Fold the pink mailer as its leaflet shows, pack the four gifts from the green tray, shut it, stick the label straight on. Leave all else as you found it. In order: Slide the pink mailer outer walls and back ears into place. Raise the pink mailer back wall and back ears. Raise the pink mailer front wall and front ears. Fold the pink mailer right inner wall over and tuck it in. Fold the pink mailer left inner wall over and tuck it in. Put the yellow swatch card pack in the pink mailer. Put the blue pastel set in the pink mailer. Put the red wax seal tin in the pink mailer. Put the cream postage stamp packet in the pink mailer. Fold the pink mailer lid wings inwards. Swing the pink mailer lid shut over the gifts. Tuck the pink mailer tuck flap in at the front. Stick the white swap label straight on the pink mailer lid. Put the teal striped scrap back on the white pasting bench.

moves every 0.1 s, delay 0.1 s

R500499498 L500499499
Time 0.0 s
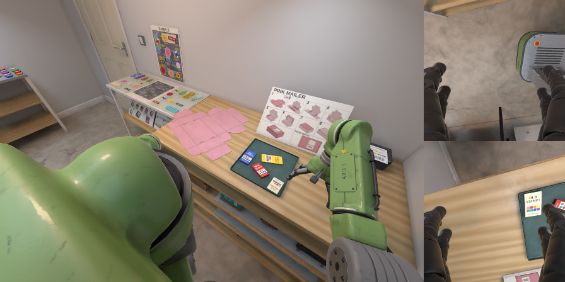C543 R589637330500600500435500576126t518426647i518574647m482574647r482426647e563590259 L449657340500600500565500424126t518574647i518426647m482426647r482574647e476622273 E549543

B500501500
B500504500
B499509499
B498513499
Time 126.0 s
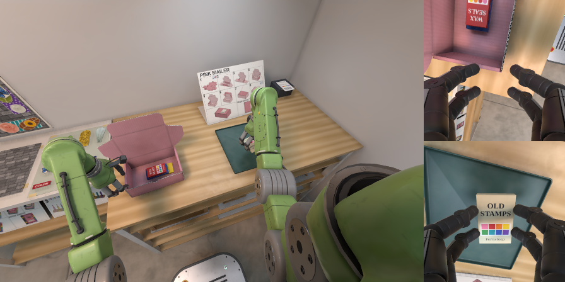C551 R544655374501600500418501443046t518472646i518533646m482532646r482470646e544614299 L412647320504598520548515414041t518528646i518472647m482472646r482528647e439619244 E481550

R452498497500475500500
R451498497500473500500
R450498496500472501500
R450498494500472501500
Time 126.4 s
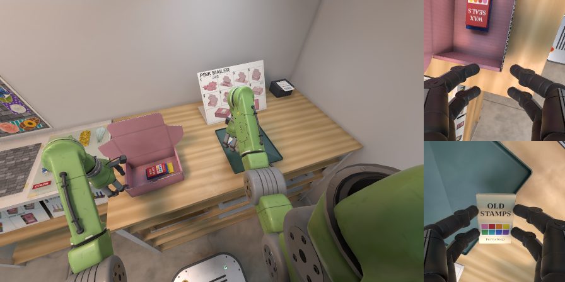C551 R523655373501600500447501416046t518472646i518533646m482532646r482470646e536612299 L412647320504598520548516414041t518528646i518472647m482472646r482528647e439619244 E481550

R449498493500472501500
R449498492500472501500
R449498490500472500500
R449498487500473500500
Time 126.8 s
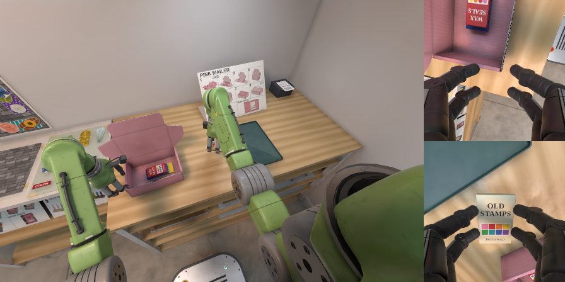C551 R501654370501600500487500401046t518472646i518533646m482532646r482470646e527610300 L412647320504598520548516414041t518528646i518472647m482472646r482528647e439619244 E481550

R448497484500475501500
R449497481500477501500
R450498478500480501500
R449498476500483501500
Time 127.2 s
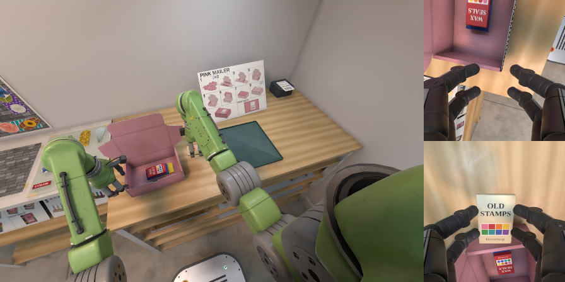C551 R478654363501600500524499403046t518472646i518533646m482532646r482470646e518608299 L413647320504598520548516414041t518528646i518472647m482472646r482528647e439619244 E481550

R449497477500490501500
R448498478500496501500e474493498 Le499501501
R449499481
R451499483
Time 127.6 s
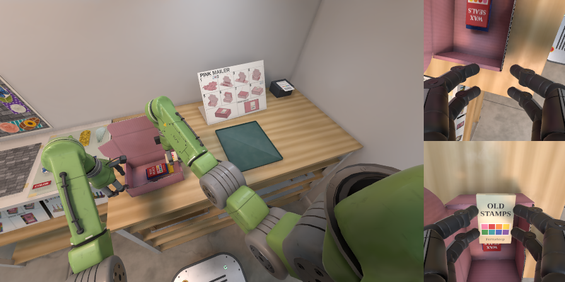C550 R458653355501600500536499407046t518472646i518533646m482532646r482470646e507606297 L413647320504598520548516414041t518528646i518472647m482472646r482528647e439620244 E481550

R453502485
R458507488
R472519494
R487530499
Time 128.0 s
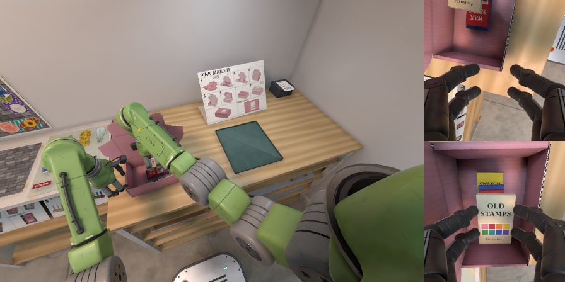C550 R436656348501600499536499407046t518472646i518533646m482532646r482470646e494603298 L413647320504598520548516414041t518528646i518472647m482472646r482528647e439620244 E481550

R497535501
R501531502
R503519501
R502506501501500501500
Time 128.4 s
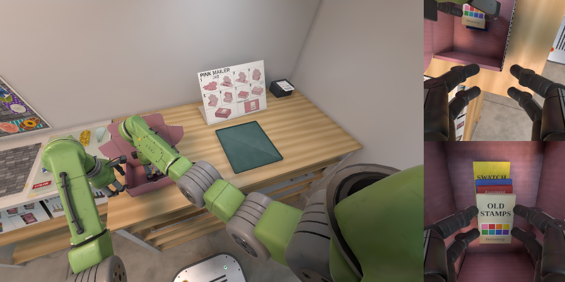C551 R434670348501600499536499407046t518472646i518533646m482532646r482470646e492607298 L413647320504598520548516414041t518528646i518472647m482472646r482528647e439620244 E481550

hold
hold
R502502500t500510497i500484496m500485496r500514497 L501499499500514503500
R502503500t500503499i500495499m500495499r500505499 L501498500500529507500
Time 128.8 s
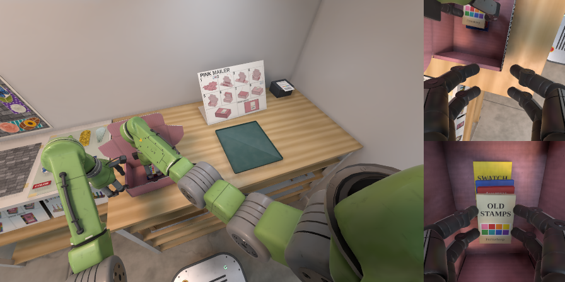C550 R434670349500600500536500407046t518472646i518533646m482532646r482470646e492608298 L413647320504598520546516412041t518528646i518472647m482472646r482528647e439620245 E481550

Rt500499500i500501500m500501500r500499500 L501497500500536508500
Rt500499500i500501500r500499500 L501496499500539508500
Rt500498500i500501500m500501500r500498500 L500496499499542508500
R502498499t500498500i500502500m500502500r500498500 L500496499499544509500
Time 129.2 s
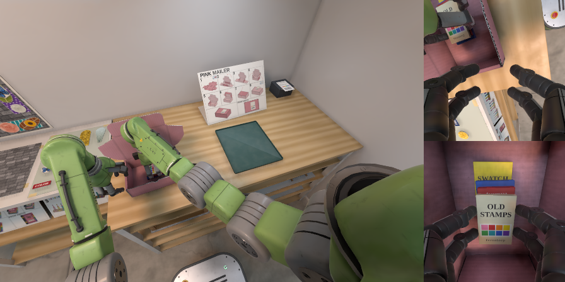C550 R434671349500600500536500407050t518470646i518536646m482534646r482468646e492608299 L412646320503598518491518402041t518528646i518472647m482472646r482528647e439620246 E481550

R501486499t500493500i500505500m500505500r500495500 L501495499499546508500
R501475499t500488500i500510500m500510500r500489500 L501494498499547507500
R502471499i500507500m500508500r500491500 L500494498499549507500
R504472499i500503500m500504500 L500494498500549506500
